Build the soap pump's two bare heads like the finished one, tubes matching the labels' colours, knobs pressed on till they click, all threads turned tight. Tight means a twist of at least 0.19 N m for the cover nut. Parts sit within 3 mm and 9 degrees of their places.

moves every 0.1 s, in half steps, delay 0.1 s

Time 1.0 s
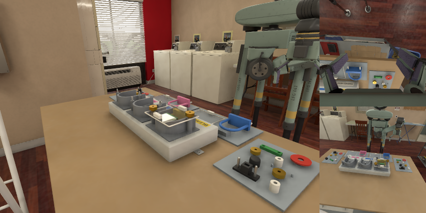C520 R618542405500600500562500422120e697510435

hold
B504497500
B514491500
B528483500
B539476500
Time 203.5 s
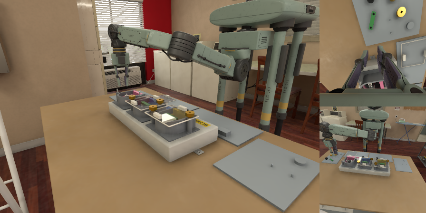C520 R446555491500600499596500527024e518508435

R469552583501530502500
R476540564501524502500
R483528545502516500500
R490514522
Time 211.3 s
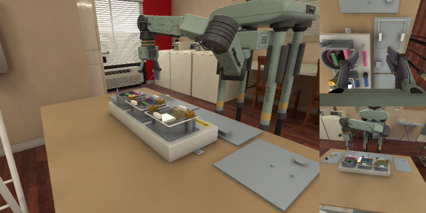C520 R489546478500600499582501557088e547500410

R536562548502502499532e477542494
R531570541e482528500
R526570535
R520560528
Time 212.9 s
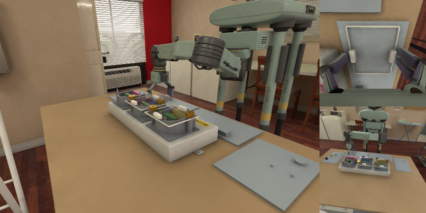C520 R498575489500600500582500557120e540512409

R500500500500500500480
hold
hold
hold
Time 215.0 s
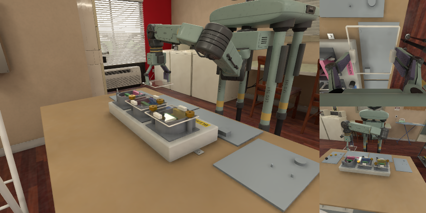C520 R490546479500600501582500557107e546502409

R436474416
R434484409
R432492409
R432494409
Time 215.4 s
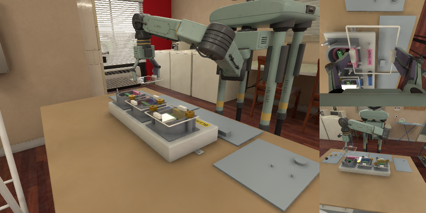C520 R476541460500600501582499557107e546504408

R436498416
R443504424
R460514447
R478522472
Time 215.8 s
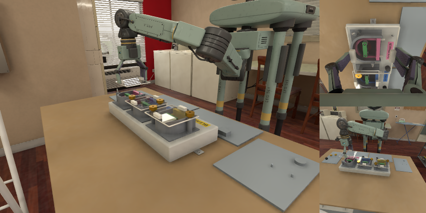C520 R465541445501600501582499557107e543506409

R490524489
R499520498
R500512500
hold
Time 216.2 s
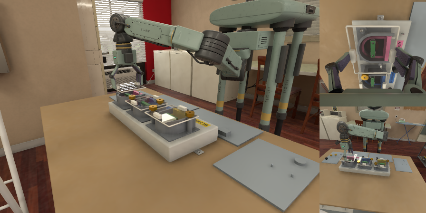C520 R463546443500600500582500557107e543508408

hold
hold
R500502500
R500506500
R500508500
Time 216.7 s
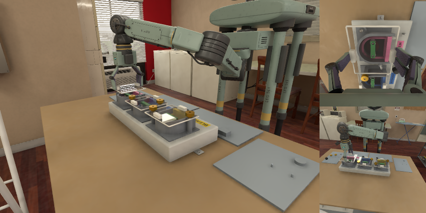C520 R463547443500600500582500557107e543509408

R500508500
R500508500
R500510500
R500510500
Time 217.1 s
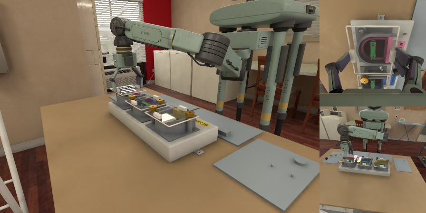C520 R463549443500600500582500557107e543510408

R502508500
R502508500
R500508500
R500510500
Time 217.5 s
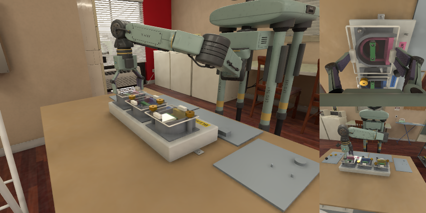C520 R463551443500600500582500557107e543511407

R500510500
R500508500
hold
hold
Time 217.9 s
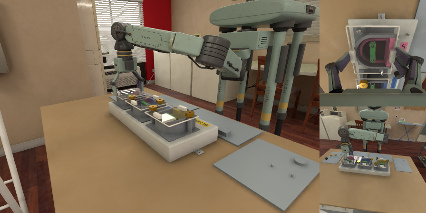C520 R463552443500600500582500557107e544511407

R500500500500500500510
hold
hold
hold
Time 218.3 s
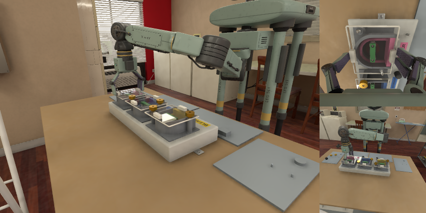C520 R463552443500600500582500557118e544511407

hold
hold
R500478500500496500500
R499454506500490500500
R494448533500478500500
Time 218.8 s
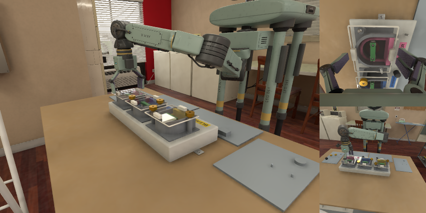C520 R463546445500600500579500562117e543509408

R490456564500468498460
R486476581500464498460
R484492591500460500460
R485504593500460500460
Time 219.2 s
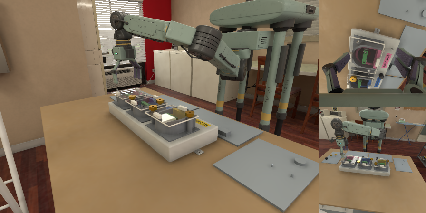C520 R460542460500600500561499579105e536503417

R486510591500462500460
R485516593500462500460e458498543
R485524593500462500460
R486530589500462500460
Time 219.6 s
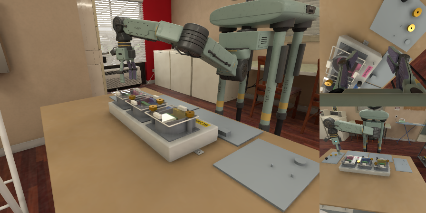C520 R457546483501600500533500594064e527502426

R485534587501462502467
R487536587501460502500
R486536589502460500500
R485534587500462500500
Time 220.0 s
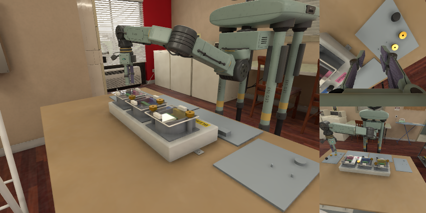C520 R454554502501600500503500600036e519502437

R485534585500462500500
R487534585501462502500
R488534582501464502500
R490526566500470500500
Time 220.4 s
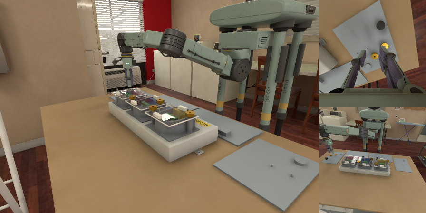C520 R451561520500600500476500597036e512504451

R492518548500478500500
R496510524
R498504508
hold
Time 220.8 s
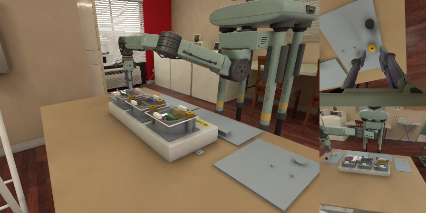C520 R450563525500600500469500595036e509505456

hold
R497522497
R495542495
R495546495
R499534498
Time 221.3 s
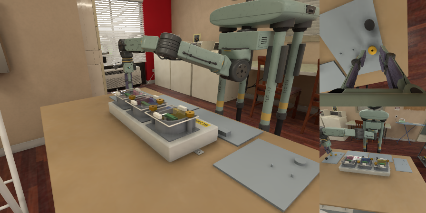C520 R450569524500600500469500595036e509508455

R502518500
R500506500
hold
R500500500502498500481
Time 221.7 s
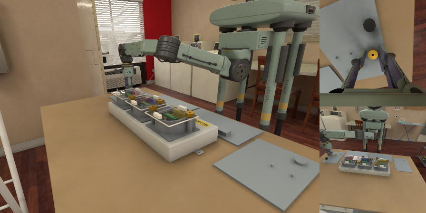C520 R449572524500600500469500595036e508510455

hold
R500500500500500500500
hold
hold
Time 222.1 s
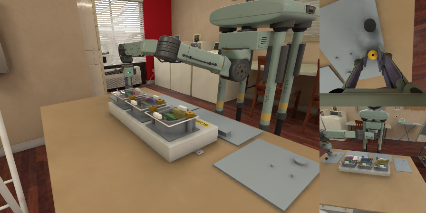C520 R450572524500600501469499595025e508510455

hold
hold
hold
R500476498500494500500
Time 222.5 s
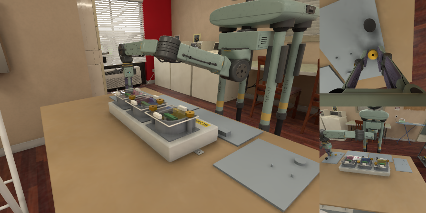C520 R450572524500600501469500595024e508510455

R502450490500484500500
R513440466500468500500e517480471
R520444437500452500500e524488446
R524452419500444500500e531492432
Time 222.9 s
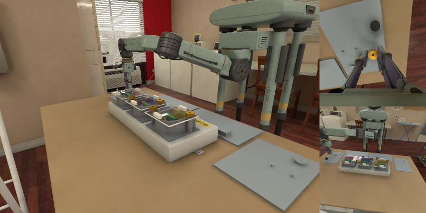C520 R452561517499600501448499585024e512505448

R526456418499442498500e532494436
R527458414499440498500e540484438
R527460416499442498500e547474444
R527458416499444498500e544484447
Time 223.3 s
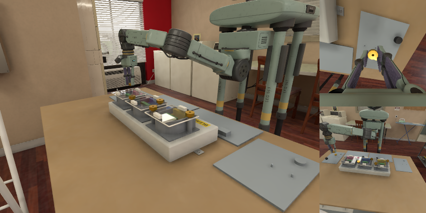C520 R457551498499600500416499555024e521502434

R527458414500444498500e543496445
R528462412500442500500e550490447
R528464410500442500500e555480454
R528470412499442498500
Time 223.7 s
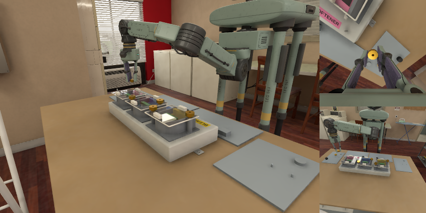C520 R463544481499600500402499520024e532499422

R528478410499442498500
R529486406500442498500
R529490406500444500500
R529492406500444500500e560492465
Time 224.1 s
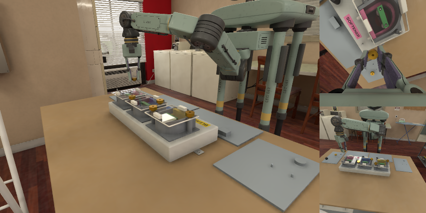C520 R469539462500600500403500476024e546495414

R529494408500442500500e549514461
R528498410500444498500e546518464
R526504418499450498500e546506474
R517510447498466500500
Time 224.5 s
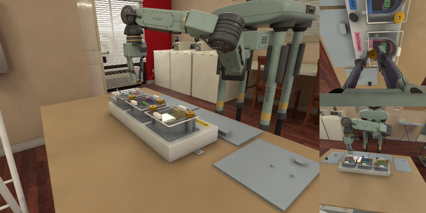C520 R475539442500600500422500438024e557497406

R509518473498480500500
R502522490
R500520498500498500500
R500512500
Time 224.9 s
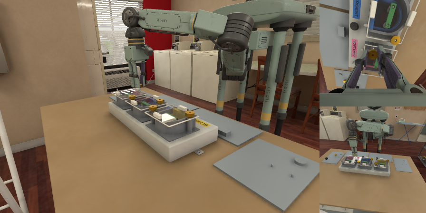C520 R477542436500600499431500428024e560498404

hold
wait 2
R500500500
R500504500
R500508500
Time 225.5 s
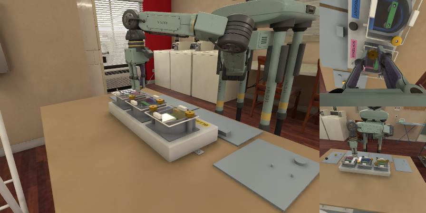C520 R477544436500600500431500428024e560498404

R500510500
R500510500
R500508500
R500508500
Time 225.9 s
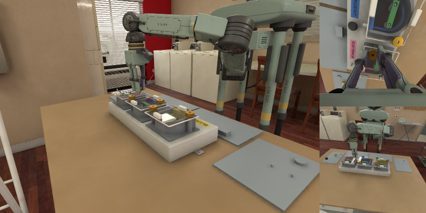C520 R477546436500600500431500428024e560499404

R500508498
R500508498
hold
hold
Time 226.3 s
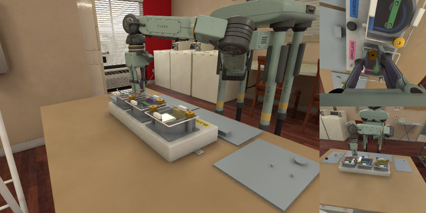C520 R477547436500600500431500428024e560500403

hold
R500500500500512500500
R500502500500534500500
R500502500500558500500
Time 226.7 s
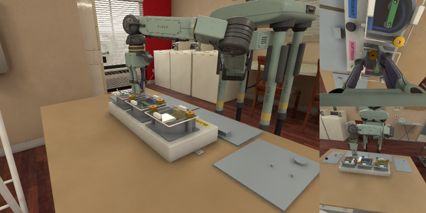C520 R477547436500600500419500441024e560501403

R500504500500580500500
R500504500500592500500
R502502500500594498500
R502502500500594498500
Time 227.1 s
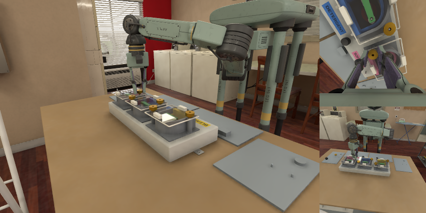C520 R477547436500600500400500504024e558506401

R502502500500596500500
R501502502500594500500
R501502502500596498500
R502502500500594498500
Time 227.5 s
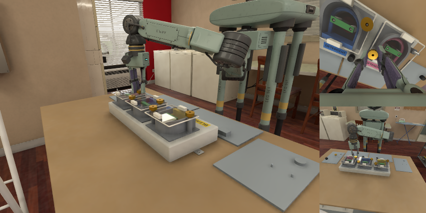C520 R476547436500600500428500569024e556511400

R502502500500594500500
R502502500500594500500
R502502500500598498500
R502500500499596498500
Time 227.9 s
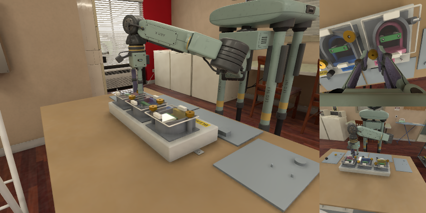C520 R476547436500600500481500598024e554515400

R504502501500596500500
R504502501500596500500
R504502501499594498500
R504502501499594498500
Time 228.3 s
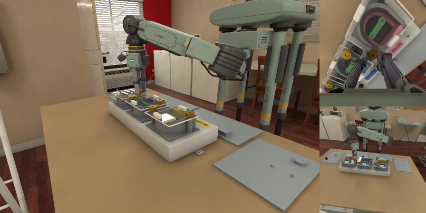C520 R476547436500600500557500582024e553519399

R504502501498596500500
R504502501500596500500
R502502499498594500500
R502502499498594500500
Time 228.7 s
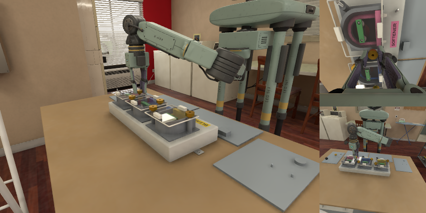C520 R476547436499600500594500534024e551522400

R502502499500596500500
R502502499500596500500
R502502499498594500500
R502500499498596500500
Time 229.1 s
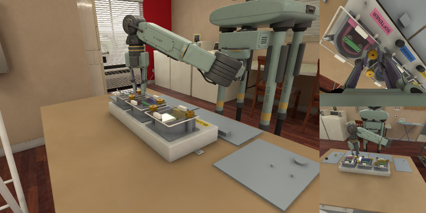C520 R477548436500600500593500464024e550525400

R502502499500596500500
R502502499500594500500
R502502499498594500500
R502502499498596500500
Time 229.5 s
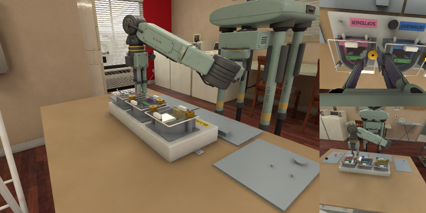C520 R477548436500600500538500408024e549527400

R500502498500594500500
R500502498500582500500
R500502500498570500500
R500502500498544500500
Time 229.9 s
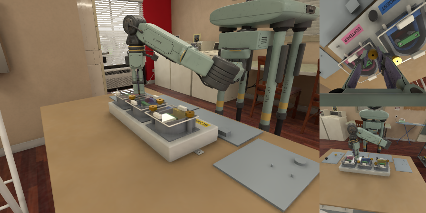C520 R477548436500600500487500401024e549528400

R500502500500520500500
hold
hold
R500500500500476500510e513478497
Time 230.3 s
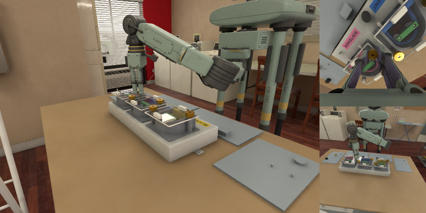C520 R477548436500600500478500402024e549528400

R500502500500450500509e526448496
R500502500500422500500e539410501
R500498500500402500500e537408507
R500498500500394500500
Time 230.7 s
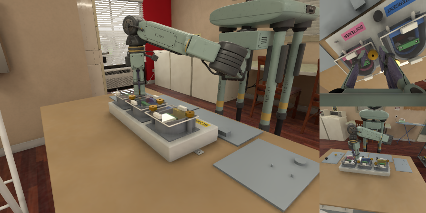C520 R477548436500600500541500409034e556512400

R500500500502392500500
R500500500502394500500
R500498500500390500500
R500498500500390500500e509476506
